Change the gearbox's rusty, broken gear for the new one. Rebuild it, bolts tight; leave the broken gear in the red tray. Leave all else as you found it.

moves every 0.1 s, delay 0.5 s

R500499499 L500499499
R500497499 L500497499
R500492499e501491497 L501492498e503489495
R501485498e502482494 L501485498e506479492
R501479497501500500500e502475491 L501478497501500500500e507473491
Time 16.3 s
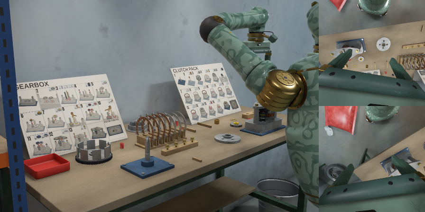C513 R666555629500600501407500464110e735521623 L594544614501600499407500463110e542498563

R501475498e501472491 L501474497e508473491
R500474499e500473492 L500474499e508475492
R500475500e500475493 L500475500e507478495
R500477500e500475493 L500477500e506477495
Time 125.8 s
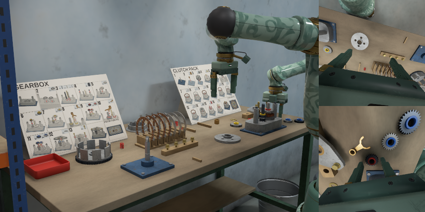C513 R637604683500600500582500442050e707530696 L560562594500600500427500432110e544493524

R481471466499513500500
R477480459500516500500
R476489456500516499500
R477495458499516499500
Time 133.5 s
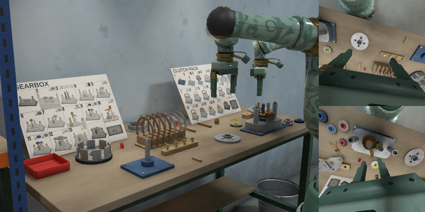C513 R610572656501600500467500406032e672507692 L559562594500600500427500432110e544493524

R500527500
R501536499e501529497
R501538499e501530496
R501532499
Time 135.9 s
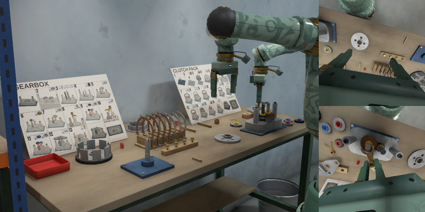C513 R612577657500600500467500406017e674511693 L559562594500600500427500432110e544493524

R549493528 L510501509500508500460
R549493528 L520502518500516500471
R550494528 L530503529499525500500
R550494528 L537504536500531500500
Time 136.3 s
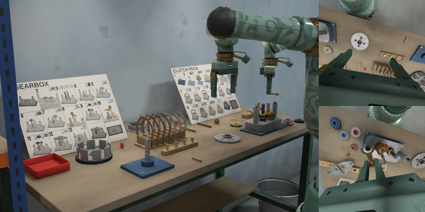C513 R631571669499600500467500406017e693506699 L560562594500600500427500432109e544493524

R550494528 L541505539500533500500
R549493528501500499500 L541505539500534500500
R548493527 L542505539500534500500
R546494525 L542504539501534500500
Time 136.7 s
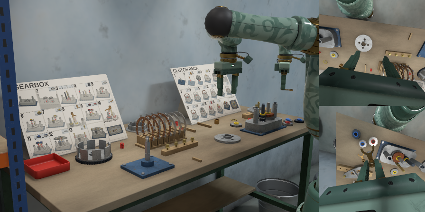C513 R652568680500600499467499406017e719505700 L569563603500600500411500455067e542492535

R537495520 L541504540501534500500
R526497514 L541505540501535500500
R514498508 L541505539500535500500
L541505539500534500500
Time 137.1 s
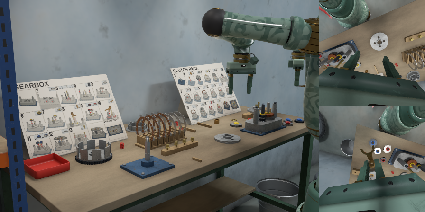C513 R672565692500600500467500406017e742504693 L587565620500600499400500503067e544493560

L540505539501533500500
L538504537501532500500
L530503529501526500500
L521502520501518500500
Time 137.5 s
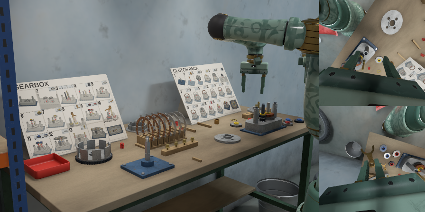C513 R681564697500600500467500406017e753504687 L602567635500600499411500546067e554498583

L511501511501509500500
hold
hold
hold
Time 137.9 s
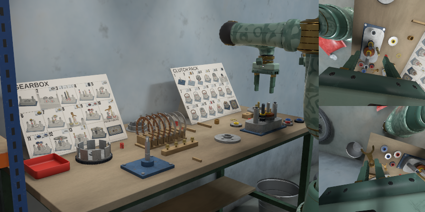C513 R681564698500600500467500406017e753504687 L619569651500600499443501582067e567503599

hold
L502512499
L505525498
L506534497
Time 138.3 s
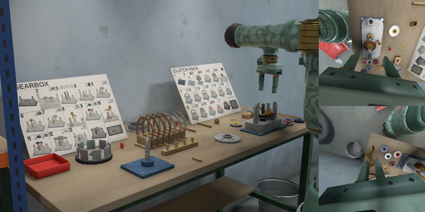C513 R681564697500600500467500406017e753504687 L621569653500600500447500585067e570504601

L505536498
L503538498
L501536499
L500529499
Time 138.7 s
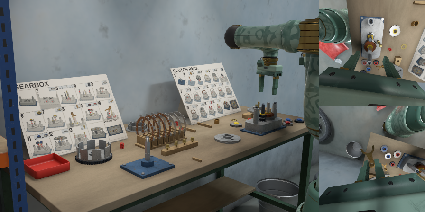C513 R681564697500600500467500406017e753504687 L622576652500600500447500585067e571508602

L500520500
L500510500
L500503499
L500500499
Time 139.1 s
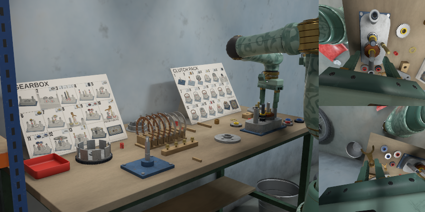C513 R681564697500600500467500406017e753504687 L623592652500600500447500585067e573519602

L500500499500500500460
L500499500500500500460
L500499500500500500460
L500499500500500500490
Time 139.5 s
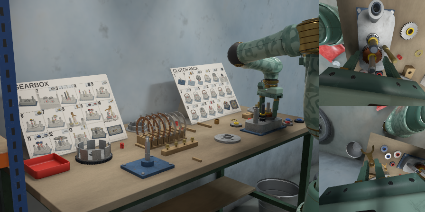C513 R681564697500600500467500406017e753504687 L623596652500600500447500585067e574523601

L500499499500500500490
L501499499500500500490
hold
hold
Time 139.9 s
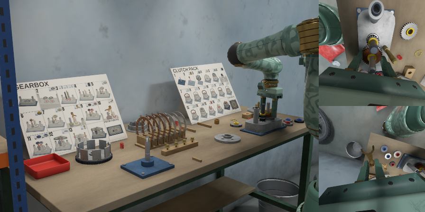C513 R681564697500600500467500406017e753504687 L623596652500600500447500585052e574523601

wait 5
L501498499
hold
hold
hold
L501487500
L501474500
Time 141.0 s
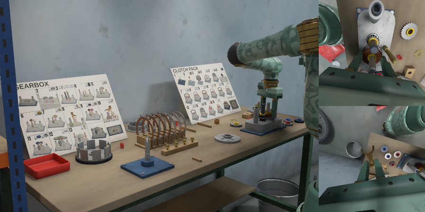C513 R681564697500600500467500406017e753504687 L623596652499600500447500585052e574522601

L500466499
L500464499
L500461500e496478500
L499459499e495476499
L489458494500496500500e487471492
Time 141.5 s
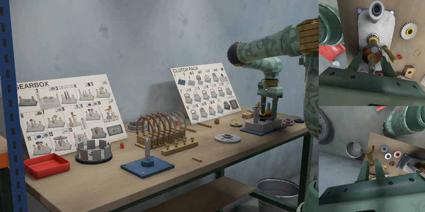C513 R681564697500600500467500406017e753504687 L623593652499600500447500585052e573519602

L476461487500490499500e479470483
L460475480500484500500
L449490474500481500500
L443498471499479500500
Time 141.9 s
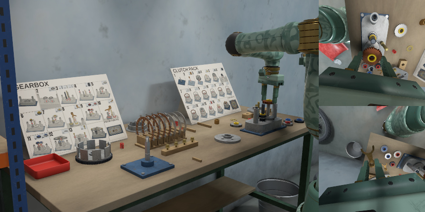C513 R681564697500600500467500406017e753504687 L623575652500600500447500585052e571509602

L443500471499478500500
L443500471499478500500
L443500471500478500500
L443500471500478500500
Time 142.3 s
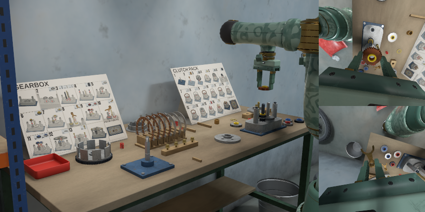C513 R681564697500600500467500406017e753504687 L608564644500600501431499572052e559500590

L443500471499477500500
L444500470499478500500
L444500471500478501500
L443499471500478501500
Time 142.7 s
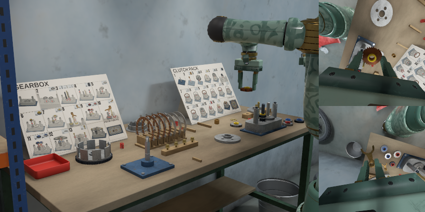C513 R681564697500600500467500406017e753504687 L587564634500600500414500551052e547498570

L443499471499478500500
L444500471499478500500
L445500471500478501500
L445499471500478501500
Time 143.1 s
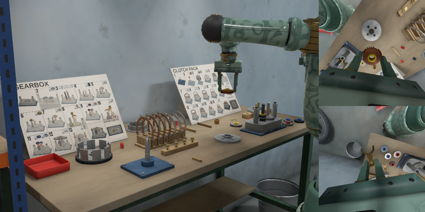C513 R681564697500600500467500406017e753504687 L560564620501600500401500516052e542498550

L444499471500479500500
L444500472500479500500
L445500472500478501500
L447499473499479501500
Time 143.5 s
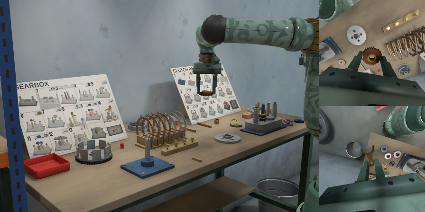C513 R681564697500600500467500406017e753504687 L539564609501600500401501488052e541499536

L450498474499481501500
L460499480500485501500
L473499486500489501500
L486499494500494501500
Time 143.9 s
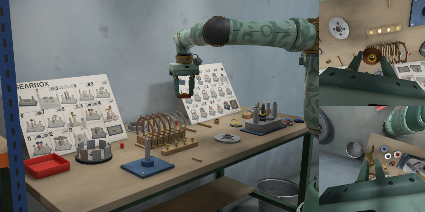C513 R681564697500600500467500406017e753504687 L515564597501600500410501457052e542500530

hold
L500499500
hold
hold
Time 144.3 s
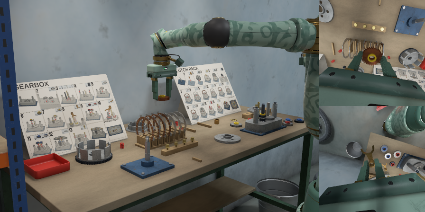C513 R681564697500600500467500406017e753504687 L496564587501600500423501436052e542501532

B501504500
B501511500
B502520500
B503528500
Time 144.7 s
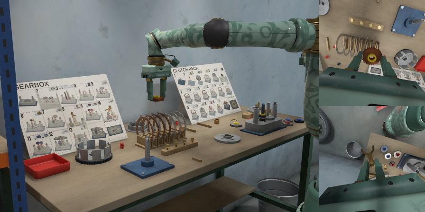C513 R681564697500600500467500406017e753504687 L494564586500600500426500433052e542501532

B504535499
B505541499
L500499500 B505548499
B506553499
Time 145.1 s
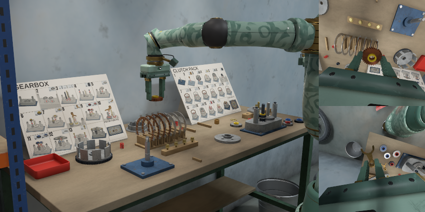C513 R676564694500600500467500406017e749504684 L489564583500600500426500433052e538501529

B506557499
B507560499
B507563499
B507564499
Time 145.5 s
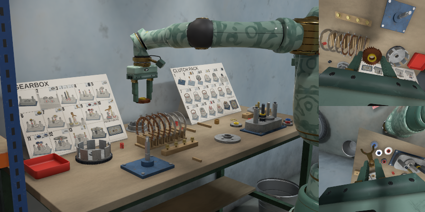C513 R664564685500600500467500406017e736504674 L477564574500600500425500433052e524501519

B507563499
B507561499
B506559499
B506556499
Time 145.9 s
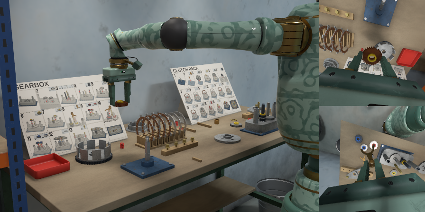C513 R644564669500600500467500406017e715504658 L456564559500600500425500434052e503501505

B506551500
B505545500
B504539499
B503532499
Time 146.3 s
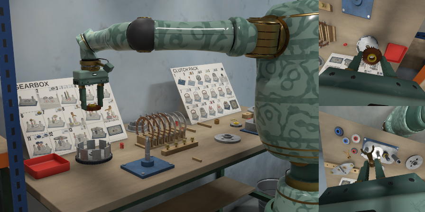C513 R623564654500600500466500406017e695504642 L435564544500600500425500434052e482501489

B503524500
B502515500
B501507500
hold
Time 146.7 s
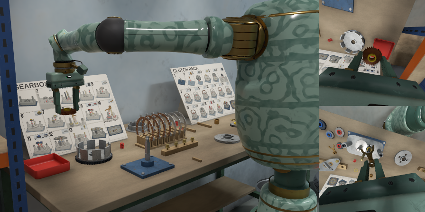C513 R607564642500600500466500406017e679504631 L418565533501600500425500434052e466501478

hold
hold
hold
hold
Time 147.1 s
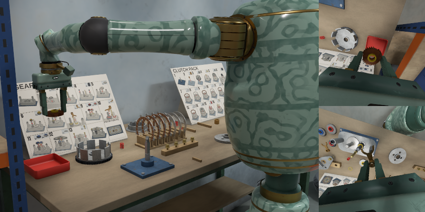C513 R601564637500600500466500406017e673504626 L412565528501600500425500434052e460501474

R501499500 L501498500
Re501504500 Le499503499
Re501508500 Le499506498
R500499499e501511500 L500498499e498508497
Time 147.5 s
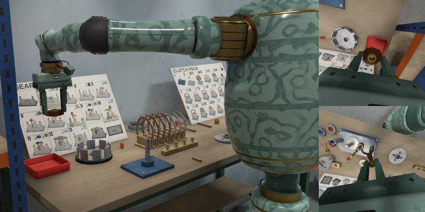C513 R601564638500600500466500406017e673504626 L413564529500600500425500434052e460501474

R500498500e500512501 Le498508497
Re500515501 Le498510497
Re500516501 Le498512498
Re499517502 Le498512498
